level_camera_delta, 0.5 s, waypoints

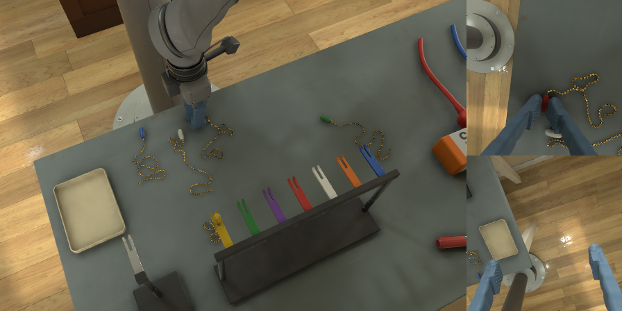R -430 444 185, 0 100 0, -96 0 -28, 124. L -81 719 456, 0 100 0, 44 0 -90, 8. Camera 732, 0 89 46, 100 0 0

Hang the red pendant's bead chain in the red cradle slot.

R500500500 L515407481476485506498
